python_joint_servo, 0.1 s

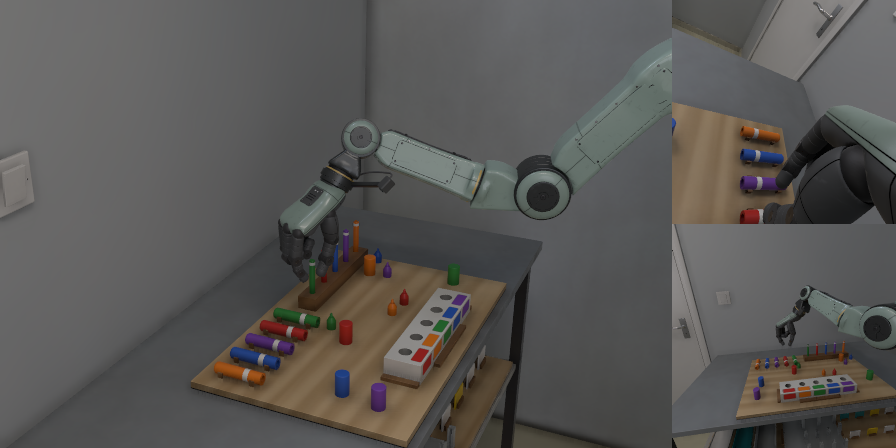R joints -28 34 75 24 -81 -41, 627 400 165, 0 0 -100, 33 94 0, 9, tips 20 35 148, 21 73 149, 8 53 89, -14 48 79. Torso joints 700. Base. Camera -293 1582 899, 54 -74 -39, -81 -59 0
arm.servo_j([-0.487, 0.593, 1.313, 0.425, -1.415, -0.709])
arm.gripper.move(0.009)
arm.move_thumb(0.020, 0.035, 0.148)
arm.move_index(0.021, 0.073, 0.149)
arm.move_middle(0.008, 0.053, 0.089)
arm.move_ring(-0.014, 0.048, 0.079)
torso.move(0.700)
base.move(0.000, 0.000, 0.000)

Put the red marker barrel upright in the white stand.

arm.servo_j([-0.483, 0.610, 1.240, 0.462, -1.396, -0.798])
arm.gripper.move(0.013)
arm.move_thumb(0.019, 0.034, 0.149)
arm.move_index(0.020, 0.079, 0.150)
arm.move_middle(0.008, 0.053, 0.090)
arm.move_ring(-0.014, 0.048, 0.080)
